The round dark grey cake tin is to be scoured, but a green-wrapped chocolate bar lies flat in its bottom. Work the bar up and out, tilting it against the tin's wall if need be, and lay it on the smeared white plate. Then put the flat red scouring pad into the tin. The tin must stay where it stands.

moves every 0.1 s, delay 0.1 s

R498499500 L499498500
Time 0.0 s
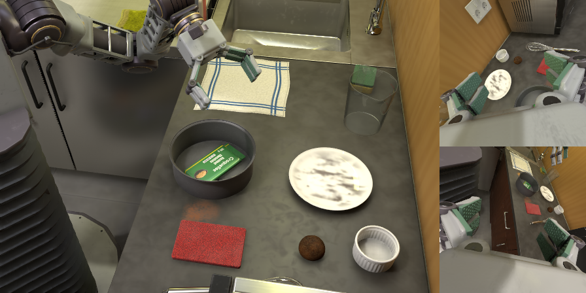C546 R392654350550555566586476455112e282679330 L505654436553554435418514444112e439696533

L501502499500496501500
L505509497499490502500
L507511495499486503500
R499499501 L507509495499484504500
L506508497499483504500
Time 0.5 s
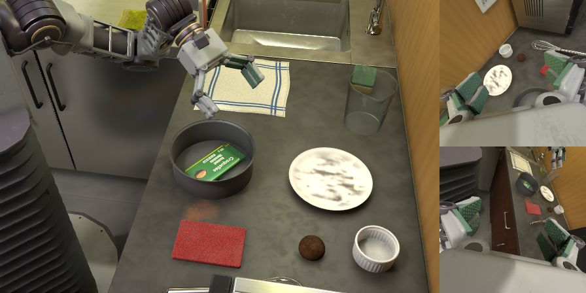C546 R392654350550556566586476455112e282679330 L508658435561556443428510432112e440695534

L504508498499483504500
L502508498499483504500
L501509499499483504500
L499509500499483504500
L497509501499483504500
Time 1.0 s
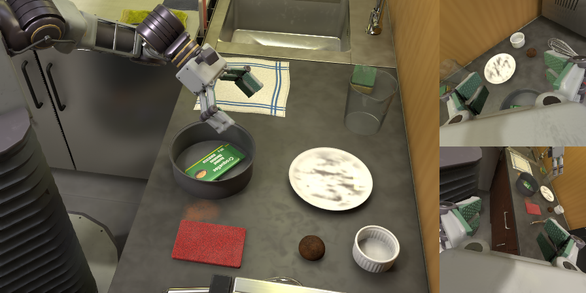C546 R392654350550556566586476455112e282679330 L510664433571560465453503412112e447690532

L495509502499484504500e518481498
L494509502499484504500e520472501
L492509503499483505500e523465502
L490508504498483504500e522463500
L489509505498483504500e521462498
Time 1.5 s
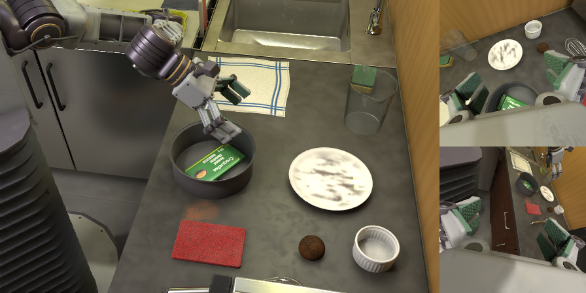C546 R392654350550556566586476455112e282679330 L507670435574566487485499401112e457678532

L488509505499483505500e521461497
L487510506499483505500e520456495
L487510506499483505500e519452494
L486510506499484505500e516452492
L486509506498483505500
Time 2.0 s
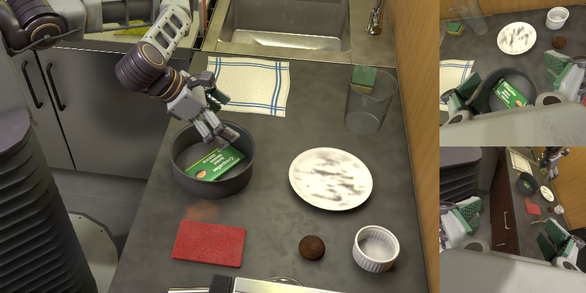C546 R392654350550556566586476455112e282679330 L501677437569572510517497402112e467656531

R498498500 L487508506498484504500
L488507507499486504500
L489506507499487504500
L489508506499486505500
L488510506498484505500
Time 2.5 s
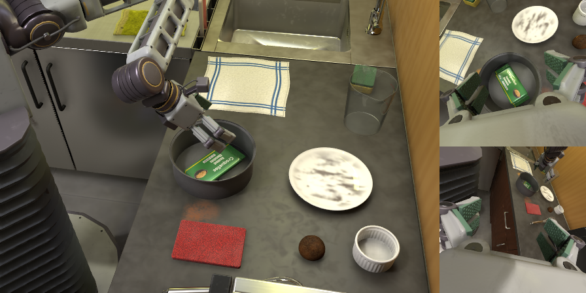C546 R392654350550555566586476455112e282679330 L495682440558577527545497411112e472628525

L488510506498483505500
L489511506499484505500
L490514506499488504500
L492515506499492502500
L495510505500496501500
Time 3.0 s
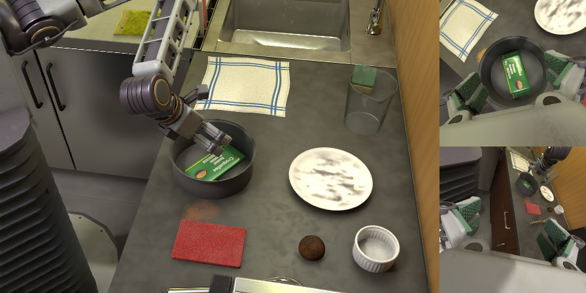C546 R392654350550555566586476455112e281679330 L489690443543581540568500427112e474618518

hold
hold
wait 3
L498497501
hold
L498497501
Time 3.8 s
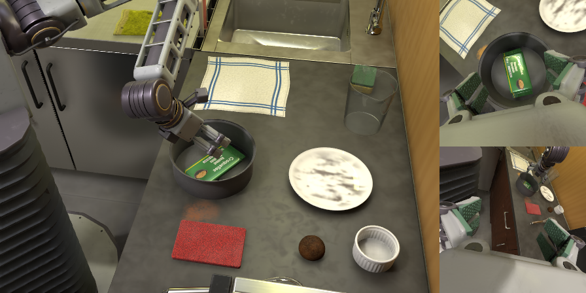C546 R392654350550555566586476455112e281679330 L489692444541581541570500428112e474618517

hold
hold
L502510504499500500486
L505522507
L507529509
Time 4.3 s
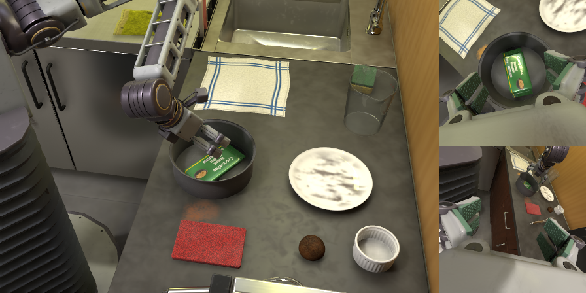C546 R392654350550555566586476455112e282679330 L489693444541582540570500428111e474620518

L507532510
L508531510e501509500
L508527509e501509501
L506522508e501506499
L504516506e502500495
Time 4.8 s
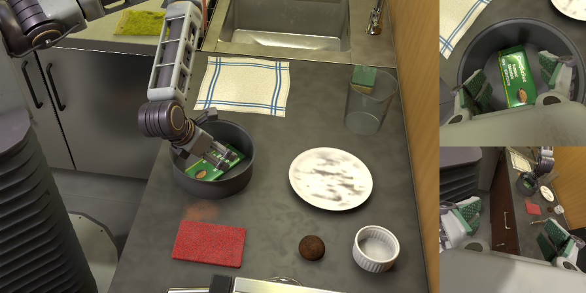C546 R392654350550556566586476455112e282680329 L494711449541582540570500429098e475626519

L502513504e503499493
L501509503
L500505502
L499500502
hold
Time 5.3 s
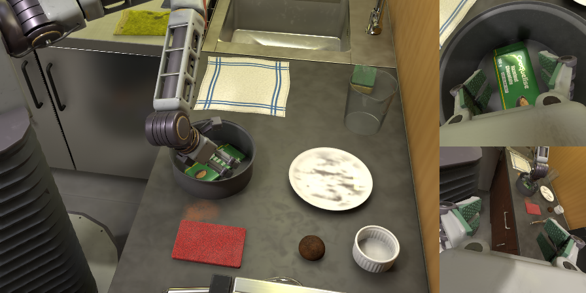C546 R392654350550555566586476455112e281679330 L495719451541582540570500429098e476627518

hold
hold
L499498501500500500471
hold
hold
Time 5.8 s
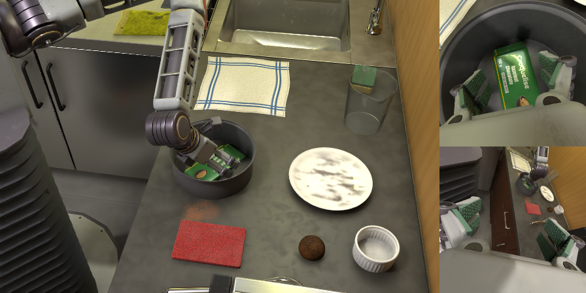C546 R392654350550555566586476455112e282679330 L495719451541582540570500429095e475627519

hold
hold
hold
L500497501500500500493
L499487501500500500504
L499476501
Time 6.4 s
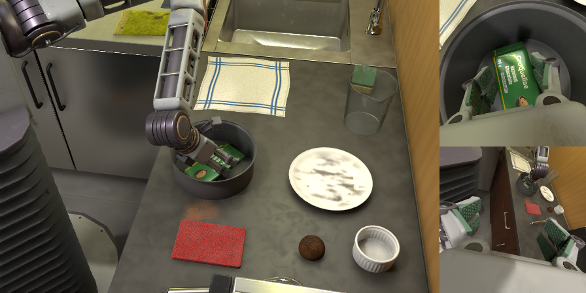C546 R392654350550555566586476455112e282679330 L495718451541582540570500429075e475627519

L499469501
L498468502
L499467502e494524510
R499499500 L504466502e496525508
L510466501501501499500e497514503
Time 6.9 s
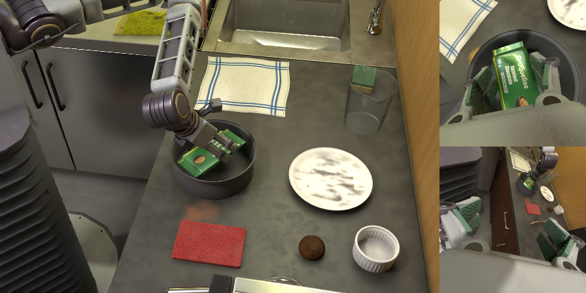C546 R392654350550555566586476455112e282679330 L495703450541582539570500428075e472638527

L521470499501507499500e499505501
L532476496501512499500e498506503
L538483494500515500500e498507502
L541486492500517499500
L541491492500518499500
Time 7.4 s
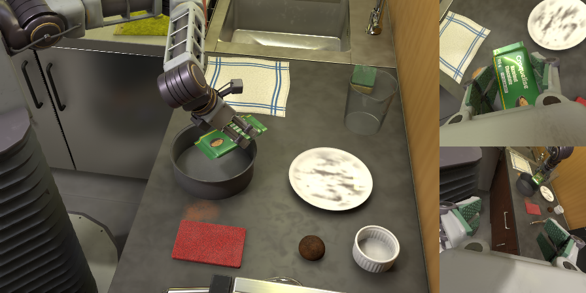C546 R392654350550555566586476455112e282679330 L509690448546582533558500418075e470647529

L542492490500519499500
L542496490500519499500
L542498491500518499500
L541501491499518499500
L541503490499518499500
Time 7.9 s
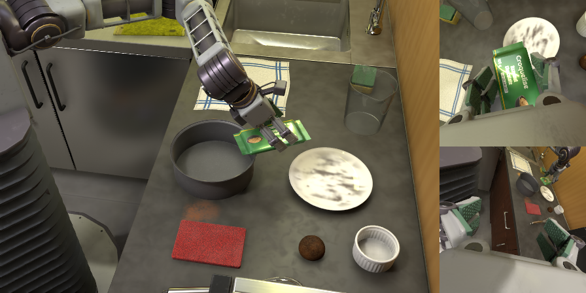C546 R392654350550556566586476455112e282679330 L533688444555582516527501404075e470649530

L541505490499518499500
L540507490500519499500
L538512491500518499500
L535516492499517499500
L528518493499512499500
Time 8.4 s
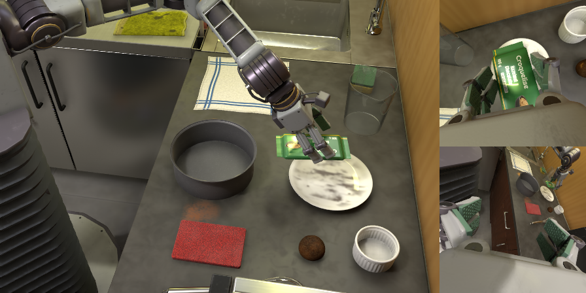C546 R392654350550556566586476455112e282679330 L557694439557582497493501400075e472637527

L520520495499507500500
L511520496
L505518498
L500510500
hold
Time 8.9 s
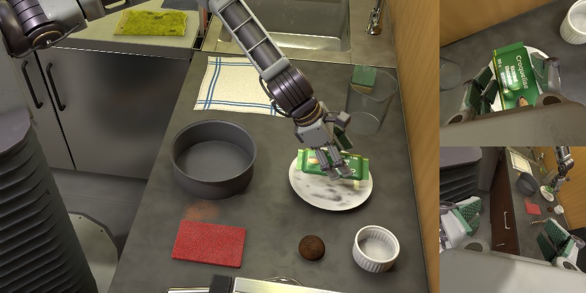C546 R392654350550556566586476455112e282679330 L568706436556582490481500402075e476624517

hold
L498497501
hold
hold
L499506501500501499500
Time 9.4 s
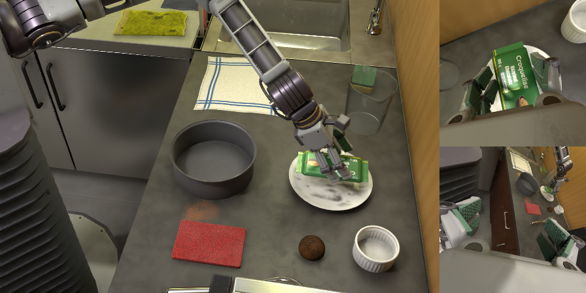C546 R392654350550555566586476455112e282679330 L568706436556582489481500402075e476624517

L498515501
L498517501
L498514500
L498510501
L498506501500500500523
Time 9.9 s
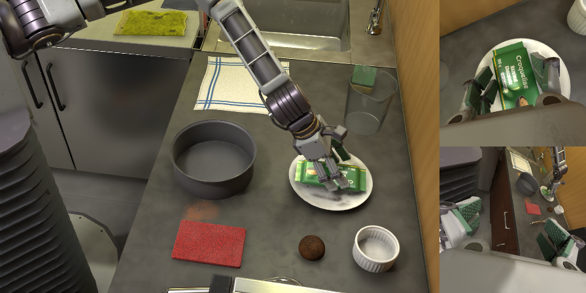C546 R392654350550556566586476455112e282679330 L568715436557581489481500402075e477624514

L498502501
hold
hold
hold
hold
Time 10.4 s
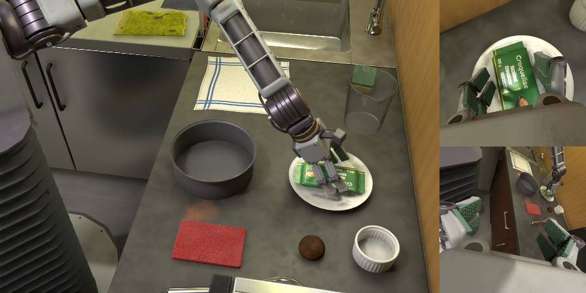C546 R392654350550556566586476455112e282679330 L568717437557582489481500402094e477624513

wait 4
L498497501
hold
hold
L496484501
L492471501500500500514e495507516
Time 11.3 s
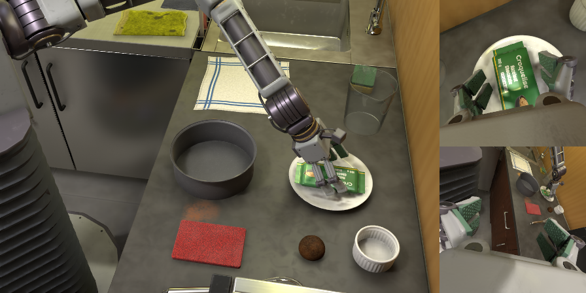C546 R392654350550555566586476455112e282679330 L567717437557582489481500402099e477624513

L483467498e493519523
L474468497e493525522
L467469493500499499500
L461472487
L456479484
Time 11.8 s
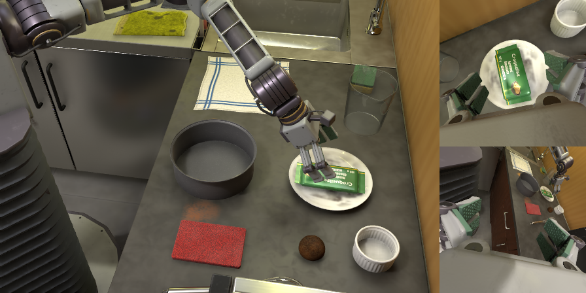C546 R392654350550555566586476455112e282679330 L557701434557581489481500402112e473636526

L455483482500499500500
L455486480
L454488479
L453491478
L453493477500499501500
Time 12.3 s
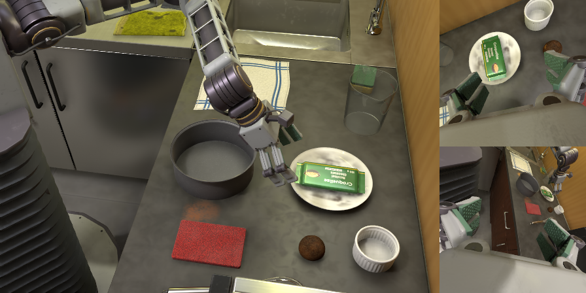C546 R392654350550555566586476455112e282679330 L534692423558581489482500402112e473635526

L454495476
L454497476
L454499476
L455501475
L457503475
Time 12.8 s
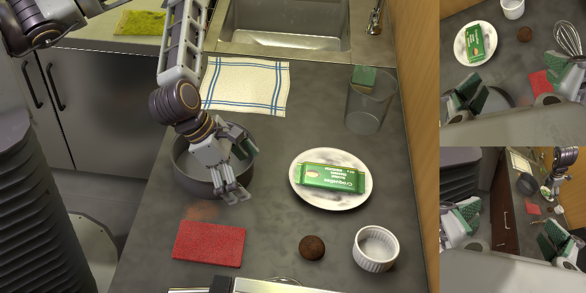C546 R392654350550556566586476455112e282679330 L509690409558581490483500401112e475614512

L459505476500499501500
L465507479
L472508482
L481511487499501500500
L489513491
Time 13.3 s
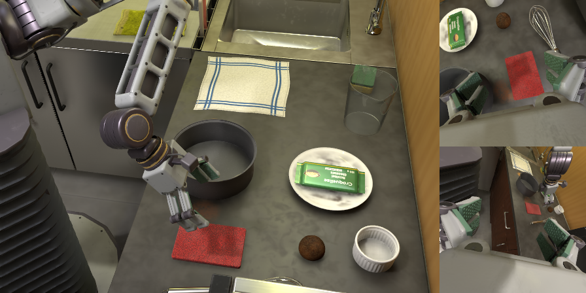C546 R392654350550556566586476455112e282679330 L490694396558581492485501401112e476602489

L495509495
hold
hold
hold
hold
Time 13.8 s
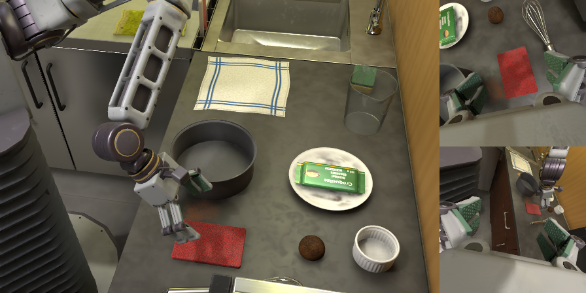C546 R392654350550555566586476455112e282679330 L487699394558581491484500401112e476602484

hold
hold
L500499500
hold
L500499501
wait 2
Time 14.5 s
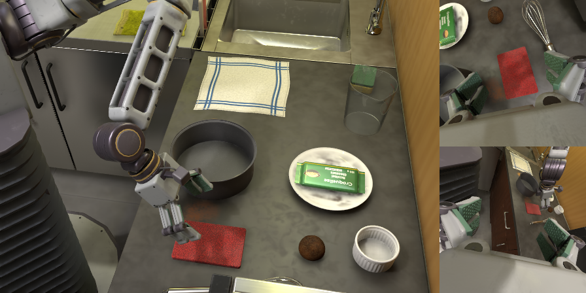C546 R392654350550555566586476455112e282679330 L487699394558581491484500401112e476602484

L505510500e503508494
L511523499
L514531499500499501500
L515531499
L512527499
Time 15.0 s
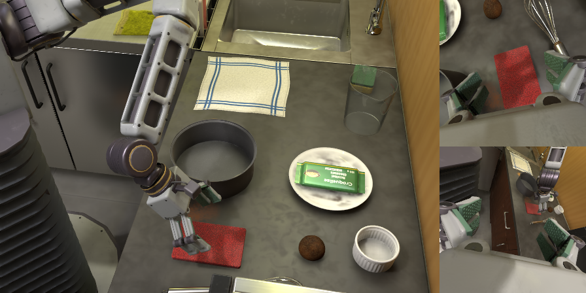C546 R392654350550555566586476455112e282679330 L493710393557582492485500401112e478606481

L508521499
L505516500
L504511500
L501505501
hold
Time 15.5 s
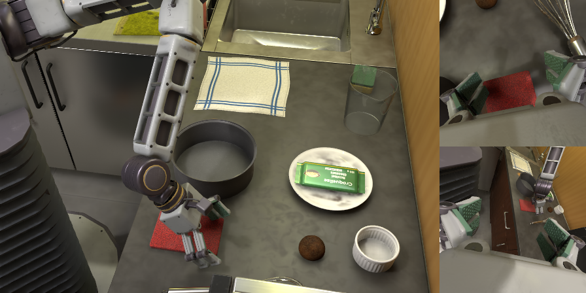C546 R392654350550555566586476455112e282679330 L497720393557582492485500401112e479611476

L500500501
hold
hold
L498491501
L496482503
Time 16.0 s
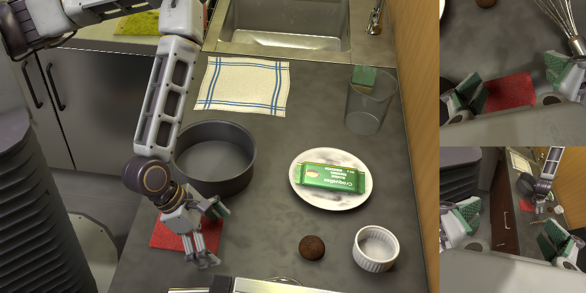C546 R392654350550555566586476455112e282679330 L497720393557582492485501401112e479611475

L489481507
L480487511
L477495512499501500500
L477502512
L482509510
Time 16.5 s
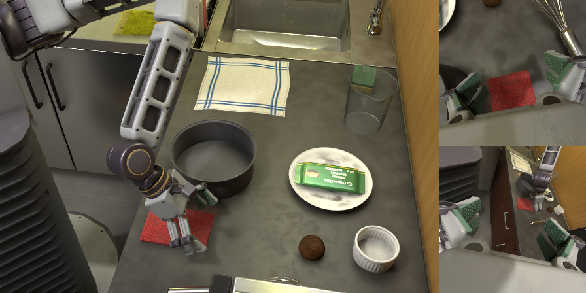C546 R392654350550555566586476455112e282679330 L488714397557582490484499401112e479608481

L489512506
L494512503
L497510502
hold
L499502501
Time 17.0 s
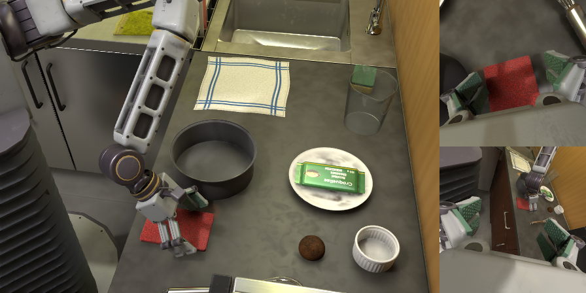C546 R392654350550555566586476455112e282679330 L484720399557582491484500401112e479610479

hold
hold
hold
L497492503
L494486505
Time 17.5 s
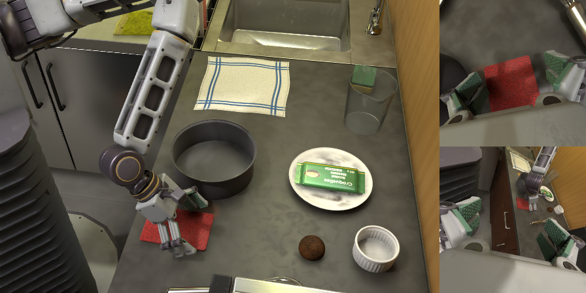C546 R392654350550555566586476455112e282679330 L484720399557582491484500401112e479610478

L489490508
L486501511
L490508508
L496509503
L499506500
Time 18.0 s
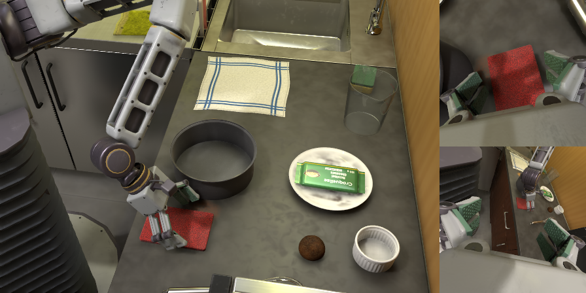C546 R392654350550555566586476455112e282679330 L479720403557582490484499401112e479610481

L499501500
hold
hold
hold
hold
L500499500500501500477
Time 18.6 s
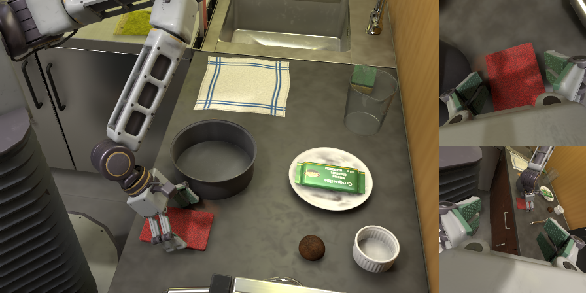C546 R392654350550555566586476455112e282679330 L478721403557582490484499401112e479611480

hold
L499498501
hold
hold
hold
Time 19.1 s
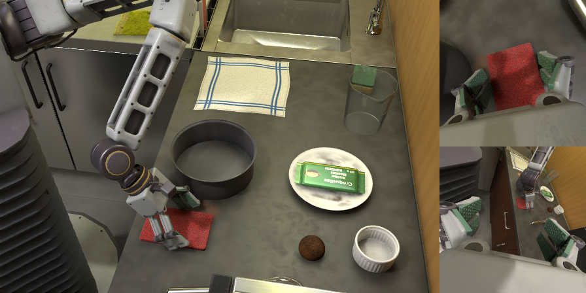C546 R392654350550555566586476455112e282679330 L478720403557582490483500401095e479610480

L501495500
L501483500
L499468501499498499500
L499456502499495499500
L501452508500493500500
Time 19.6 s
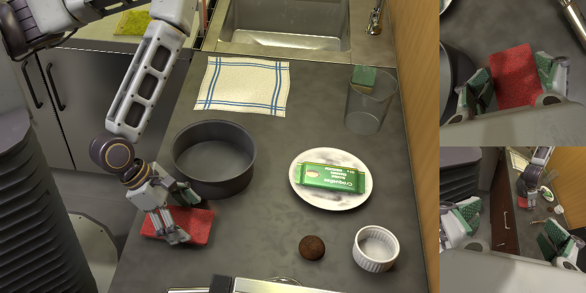C546 R392654350550555566586476455112e282679330 L479713403557582490484499401090e478608484

L506455516501491500500
L512462526501489500500e497503535
L517470538500488499500
L518480541500488499500
L515490537501490500500
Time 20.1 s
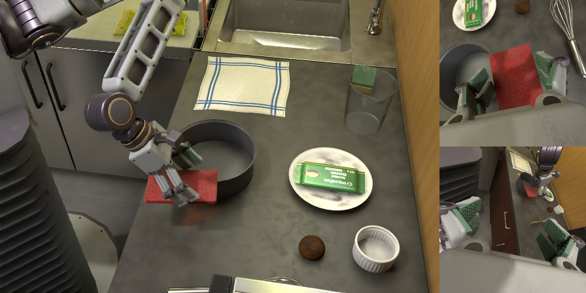C546 R392654350550555566586476455112e282679330 L483692414558582500501499400090e476608505

L514495533501491499500
L512496529501492499500
L509498523501494499500
L507500518501496499500
L506501516501496500500
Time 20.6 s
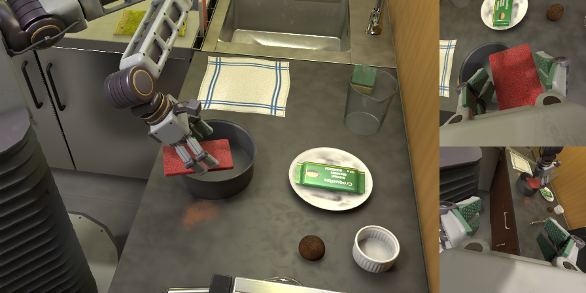C546 R392654350550555566586476455112e282679330 L490689430557582508515499401090e473628524

L505500515501496500500
L504500515501496499500
L504501515501497499500
L505502517500497499500
L507503522500496499500
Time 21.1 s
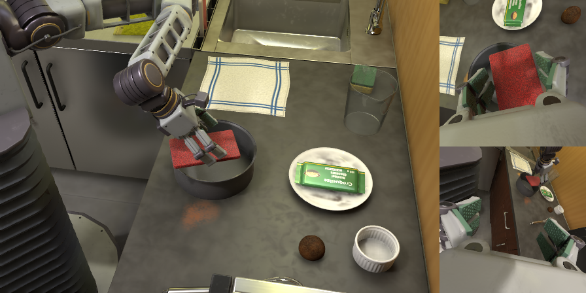C546 R392654350550555566586476455112e282679330 L493690437556582512521500402090e469652530

L509506525501496500500e481529514
L508509522501497500500e484515514
L506510517e488504513
L503506509e495498507
L500501503e500497502
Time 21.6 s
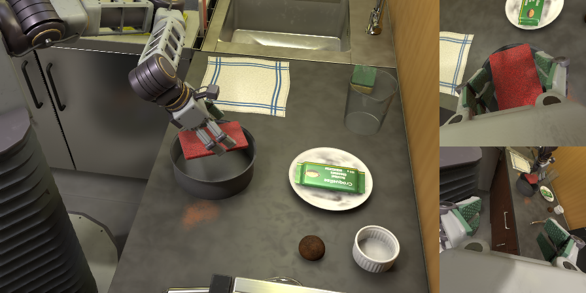C546 R392654350550555566586476455112e282679330 L498694448556582515527500404090e458667538

Le502498499
hold
L498499500
L497507502e501493503
L496517503e500489506
L497525502e500491505
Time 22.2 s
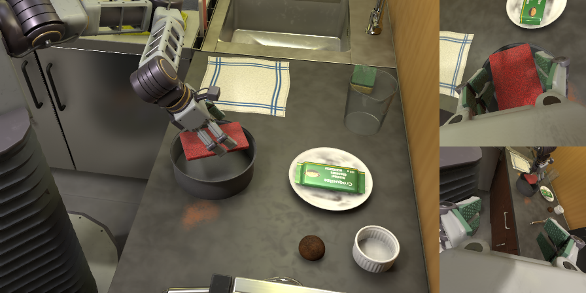C546 R392654350550555566586476455112e282679330 L498697449556581516527500404090e457666539

L498529501
L499529501
L499526501
L499521500499500500500
L499516500
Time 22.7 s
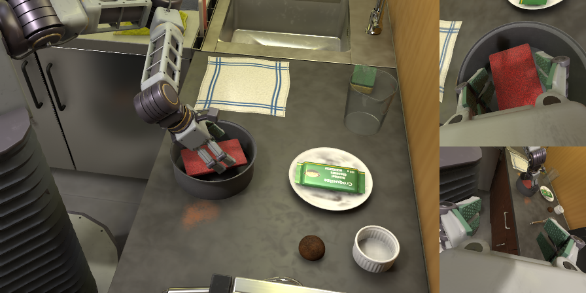C546 R392654350550556566586476455112e282679330 L497712450556581516527500404090e456664541

L498512501
L498508501
L499503500
L499500500
hold
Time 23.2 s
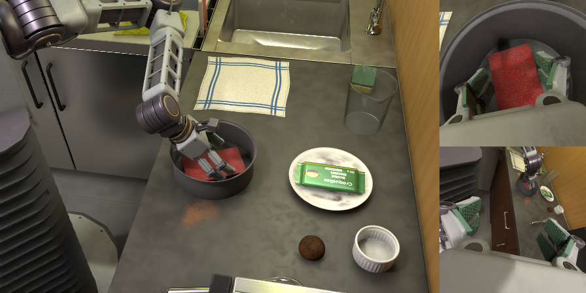C546 R392654350550556566586476455112e282679330 L497719450556581516527500404091e457664541

hold
L499499501500500500522
hold
hold
hold
hold
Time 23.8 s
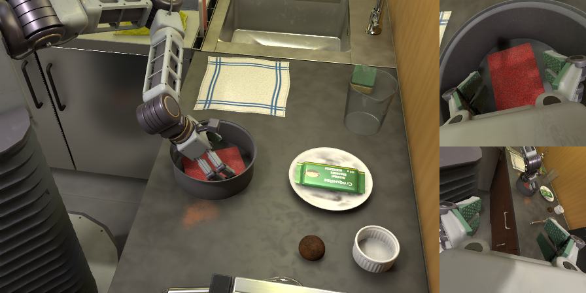C546 R392654350550555566586476455112e282679330 L497719450556582516527500404112e457664541

hold
L499493500
L498483500e503496498
L498473500
L497464500
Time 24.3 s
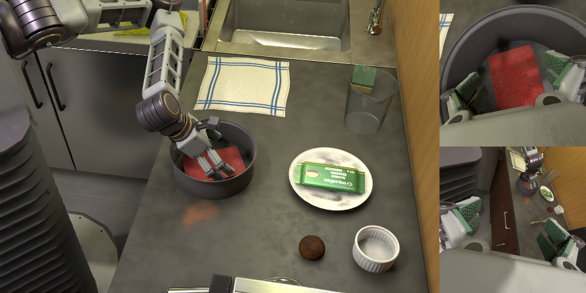C546 R392654350550555566586476455112e282679330 L497716450556582516527500404112e456664541

L496459500
L497458501e508489496
L498460500e511483496
L498465500e510486494
L499469500
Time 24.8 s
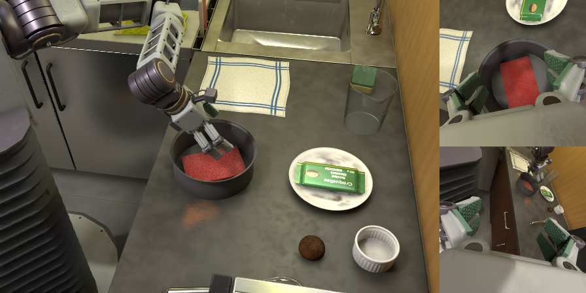C546 R392654350550555566586476455112e282679330 L496696450556582515527500404112e458662540

L499474500
L498481500
L498490501
hold
hold
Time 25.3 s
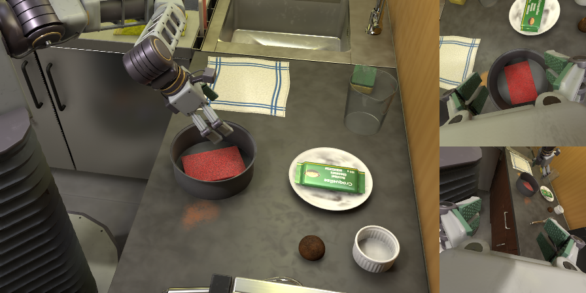C546 R392654350550555566586476455112e282679330 L496684449556582515527500404112e460660538

L499499500
hold
hold
hold
hold
